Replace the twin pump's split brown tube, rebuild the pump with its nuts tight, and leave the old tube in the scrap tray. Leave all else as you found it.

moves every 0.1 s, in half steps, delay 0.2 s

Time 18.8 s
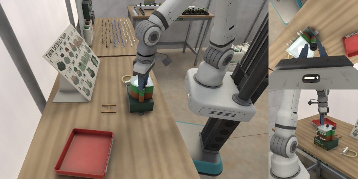C540 R513607381500600500447500415035e582500418

R500500500501618502500
R500500500501618502500
R500500500498618501500
R500500500498618501500
R500500500500618500500
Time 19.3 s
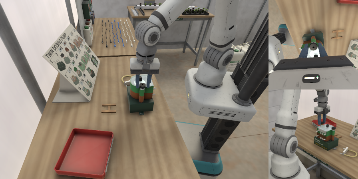C540 R513608381500600500400500494035e582500418

R500498500500618500500
R500498500500620500500
R500500500499620503500
R500500500499618503500
R500500500498618501500
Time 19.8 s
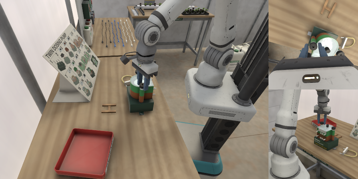C540 R513607381500600500444500583035e582501418

R500500500500618500500
R500500500500618500500
R500500500500618500500
R500498500498618501500
R500500500498618501500
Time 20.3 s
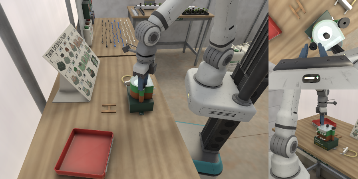C540 R513608381500600500553500585035e582501418

R500500500498620501500
R500500500500620500500
R500500500500618500500
R500500500501588502500
R500500500501544502500
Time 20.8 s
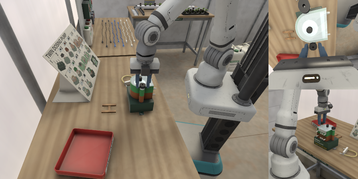C540 R513608381500600500600500496035e582501418

R500498500500512500500
hold
R500500500500500500482
hold
hold
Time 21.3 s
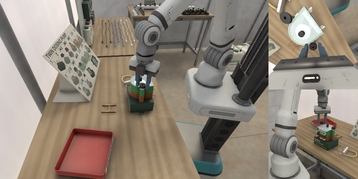C540 R513607381500600500590500457035e582501418

hold
hold
R503500501500470500500
R503500501500426500500
R501500502500392500500
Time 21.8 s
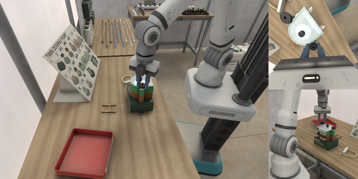C540 R513608381500600500590500456026e582501418

R501500502502382499500
R501500502502380499500
R501500502501380497500
R500500500501382497500
R500500500502382499500
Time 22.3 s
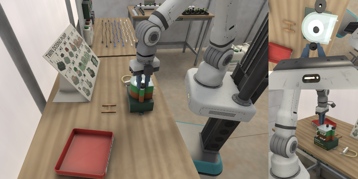C540 R513608381499600500592501539026e582500418

R500500500502382499500
R500500500502380499500
R500500500502382499500
R500500500502382499500
R500500500502382499500
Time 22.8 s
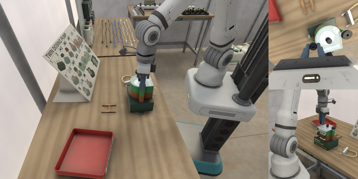C540 R513607381500600499512501599026e582500419

R500500500503380501500
R500500500503380501500
R500500500503382501500
R500500500502382499500
R502500499500380500500
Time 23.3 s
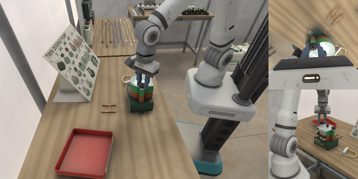C540 R513607381500600500414500551026e582500419

R502500499500380500500
R502500499500382500500
R502500499502382499500
R502500499502382499500
R502500499502382499500
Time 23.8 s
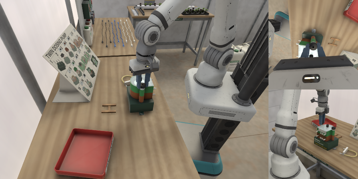C540 R513607381500600500408500461026e582500419

R502500499501382497500
R502500499502380499500
R502500499502382499500
R502500499502410499500
R502500499502456499500
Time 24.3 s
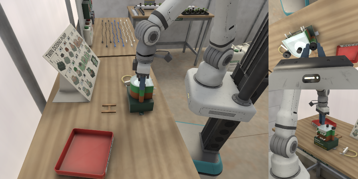C540 R513607381500600499499499400026e582500419

hold
hold
R502500499500500500510
R502500499500500500509
hold
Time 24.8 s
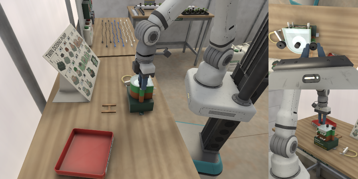C540 R513607381500600500528500404026e582500418

hold
R501498502500512500500
R501498502500552500500
R500500500500592500500
R498500501500614500500
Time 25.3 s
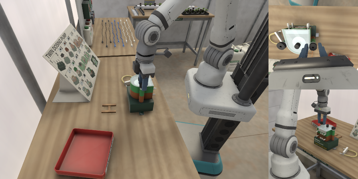C540 R513607381500600500526500403035e582500419

R500500500500618500500
R500500500500618500500
R500500500501618502500
R500500500501620502500
R500500500498620501500
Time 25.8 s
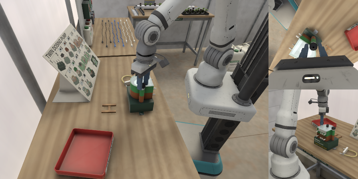C540 R513607381500600500430500428035e582500418

R500498500498618501500
R500500500500618500500
R500500500500618500500
R500500500500618500500
R500498500498618501500
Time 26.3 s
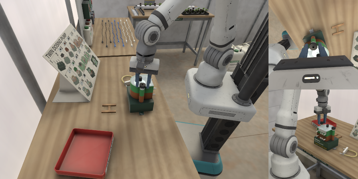C540 R513607381500600500403500525035e582500418

R500500500500618500500
R500500500500618500500
R500500500500620500500
R500500500499620503500
R500500500499618503500
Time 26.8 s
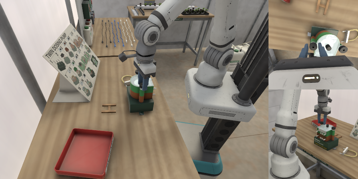C540 R513607381500600500473500596035e582501418

R500500500500618500500
R500498500500618500500
R500500500500618500500
R502500499498618501500
R500500500498618501500
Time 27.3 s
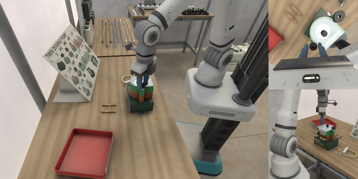C540 R513607381500600500570500572035e582501418

R500498500499618503500
R500498500501620502500
R500500500500608500500
R500500500500568500500
hold
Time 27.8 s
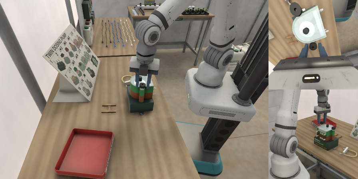C540 R513607381500600500597500476035e582500418

hold
hold
R500500500500500500482
hold
hold
hold
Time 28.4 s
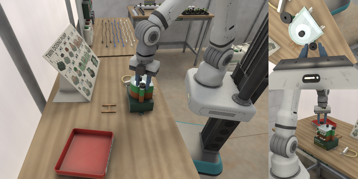C540 R513607381500600500590500457035e582500418

hold
hold
R500500500500490500500
R500500500500448500500
R500500500500408500500
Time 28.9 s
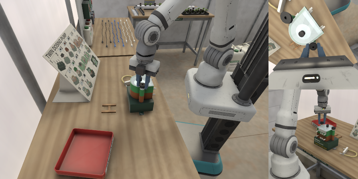C540 R513607381500600500590500457026e582500418

R500500500499386498500
R500500500501382497500
R500500500502382499500
R500500500502382499500
R500500500502380499500
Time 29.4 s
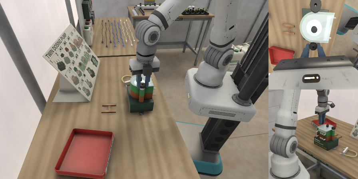C540 R513607381500600500592500539026e582500418

R500500500502380499500
R500500500502382499500
R500500500502382499500
R500500500502382499500
R500500500504380498500
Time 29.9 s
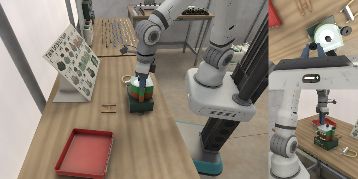C540 R513607381500600499512501599026e583500419

R500500500502380499500
R500500500503382501500
R500500500501382502500
R500500500502382499500
R500500500502380499500
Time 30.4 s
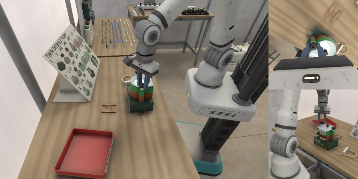C540 R513607381500600500427500568026e582500419

R500500500500380500500
R500500500500382500500
R502500499500382500500
R502500499502382499500
R502500499502382499500
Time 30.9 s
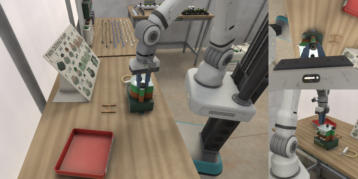C540 R513607381500600500408500461026e582500419

R502500499502380499500
R502500499502380499500
R502500499502382499500
R502500499502392499500
R502500499502432499500
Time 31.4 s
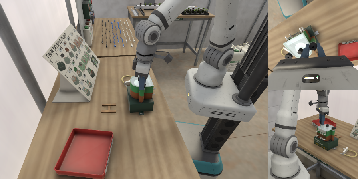C540 R513607381499600499488499401026e583500419

R502500499502474499500
hold
hold
R502500499502500499510
R502500499502500499509
hold
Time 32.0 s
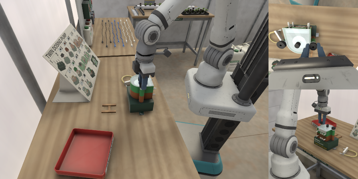C540 R513607381500600499529500404026e583500419

R501500502500502500500
R499500503500512500500
R500500500500548500500
R500498500500586500500
R500500500500608500500
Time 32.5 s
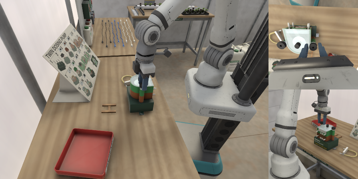C540 R513607381500600500526500403035e582500419

R500500500499612503500
R500500500501610502500
R500498500500610500500
R500500500500612500500
R500500500498612501500
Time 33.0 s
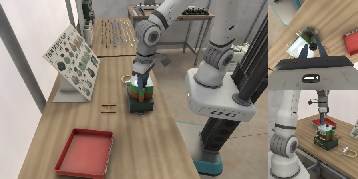C540 R513607381500600500443500418035e583500419

R500500500498610501500
R500498500500610500500
R500500500500612500500
R500500500500612500500
R500500500500610500500
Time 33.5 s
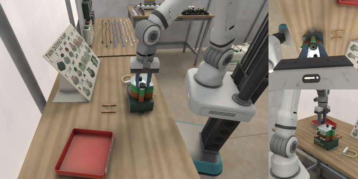C540 R513607381500600500400500502035e582500419

R500500500500610500500
R500500500501612502500
R500500500501612502500
R500498500498610501500
R500500500498610501500
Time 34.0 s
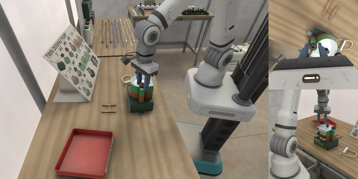C540 R513607381500600500446500584035e582500418

R501500502498612501500
R502500499500612500500
R500498500500612500500
R500500500500600500500
R500500500500562500500
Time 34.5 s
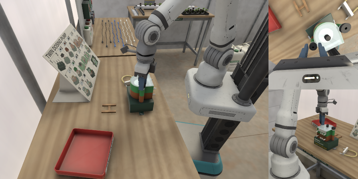C540 R513607381500600500540500592035e582500419

R500500500500524500500
hold
hold
R500500500500500500482
hold
hold
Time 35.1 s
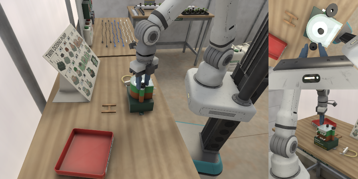C540 R513607381500600500578500563035e582501418

hold
R500500500500490500500
R500498500500452500500
R500498500500412500500
R500498500500392500500
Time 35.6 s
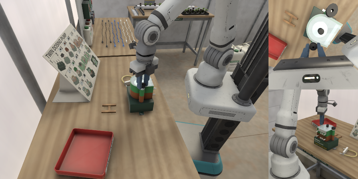C540 R513607381500600500576500564027e582501418

R500498500500390500500
R500498500500390500500
R500496500502388499500
R500496500502388499500
R500496500502388499500
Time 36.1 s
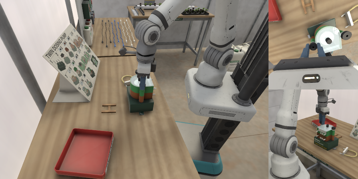C540 R513607381500600500509500600027e583500419

R500496500502390499500
R500496500502390499500
R500496500502388499500
R500496500502388499500
R500494500502388499500
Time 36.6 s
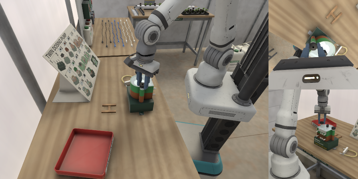C540 R513607381500600500417500555027e583500419

R500494500500390500500
R500494500500390500500
R500494500500388500500
R500494500500388500500
R503498501502390499500
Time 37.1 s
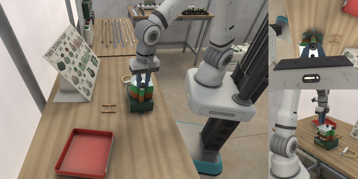C540 R513607381500600500404500471027e583500419

R500500500502390499500
R500498500502388499500
R500498500499388498500
R503500501499398498500
R501500502500438500500
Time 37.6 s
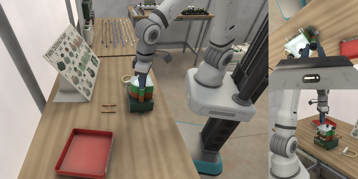C540 R513606381500600500481500402027e583500419

R500500500500476500500
hold
hold
R500488500
R500474500
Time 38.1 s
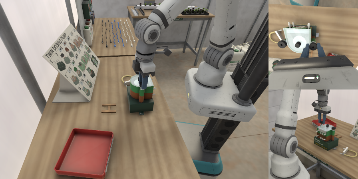C540 R513606381500600500529500404027e583500419

R497462495500506500500
R494460488500516500500
R485474470500548500500
R475494455500580500500
R472516449500600500500
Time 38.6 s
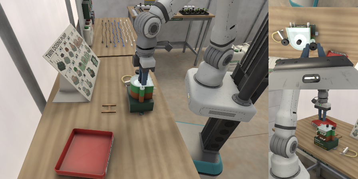C540 R513601381500600500526500403027e585500420

R475528455500608500500
R481538463499610503500
R483544466499612503500
R486550471498612501500
R488552477498610501500
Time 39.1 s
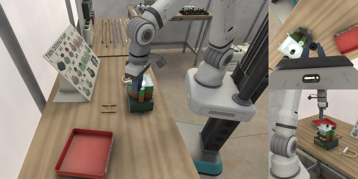C540 R506603369500600500444500417027e577504412

R490554480500610500500
R492556484500612500500
R491558487500612500500
R495558489498610501500
R495556491499610503500
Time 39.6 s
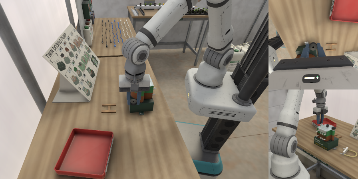C540 R503617363500600500400500501027e569509406

R496558493501612502500
R497560495500612500500
R498560496498606501500
R501558497498578501500
R502554499498548501500
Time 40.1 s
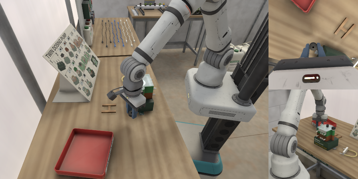C540 R502630361500600501438500578027e561516400

R502540499500522500500
R500524500
hold
hold
R500502500500500500510
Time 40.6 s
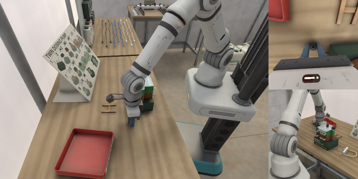C540 R502643360500600500483500599027e557521397

hold
hold
hold
R501496502
R500486500
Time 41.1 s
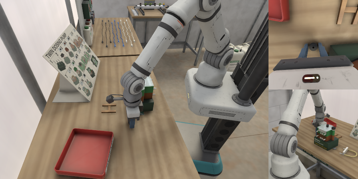C540 R501644360500600500483500599037e556521397

R500472500500502500500
R500446500500510500500
R501422502500524500500
R501406506500556500500
R501404511500586500500
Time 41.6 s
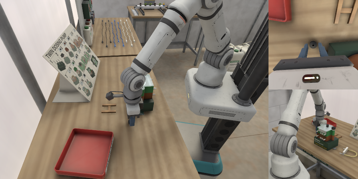C540 R501639360500600500486500599037e559518399

R499406516500604500500
R501408524500608500500
R505412531501606502500
R506418539501604502500
R507428548500602500500
